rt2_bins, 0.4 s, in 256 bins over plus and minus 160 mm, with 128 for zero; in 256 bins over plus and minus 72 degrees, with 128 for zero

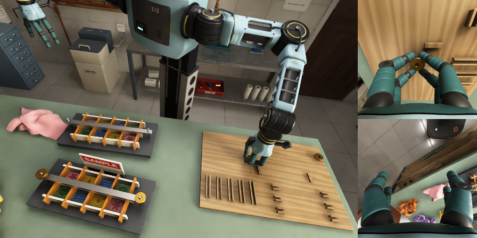R 383 -359 1097, 0 0 -100, 0 100 0, 112, tips 19 -66 131, 19 66 131, -19 66 131, -19 -66 131. L 201 580 889, 0 0 -100, 87 49 0, 5, tips 19 10 131, 19 -12 131, -19 -9 132, -19 10 131. Base. Camera 677 536 1500, -56 -35 -75, -60 80 7

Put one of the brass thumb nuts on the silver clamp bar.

0 128 128 128 128 128 128 0 128 128 128 128 128 128 128 128 128 128 128 128 165 58 152 128 128 128 255 128 127 127 128 130 127 128 130 127 128 126 126 128 128 128
